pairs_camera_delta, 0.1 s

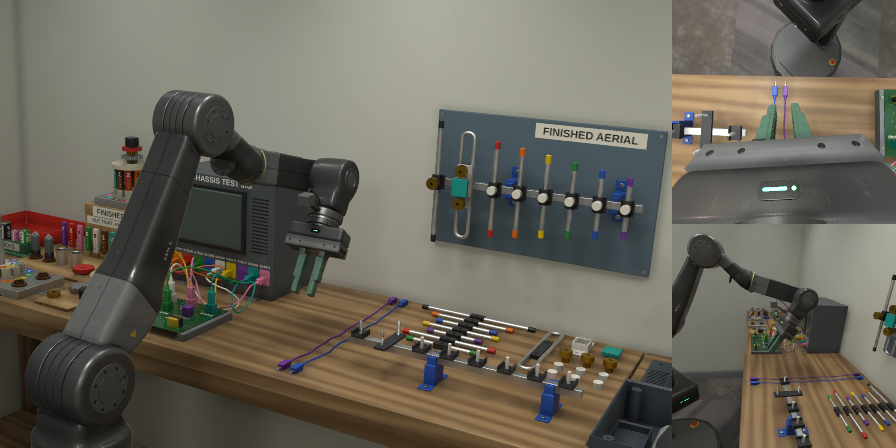R -60 119 1627, -27 93 -27, -91 -16 38, 21. Base. Camera 644, 4 -97 -24

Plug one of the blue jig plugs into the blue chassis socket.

position x=+13 y=+53 z=-9 rotation rx=-7.4 ry=+4.5 rz=+3.4 | base forward=+0 left=+0 turn_left=+0.0
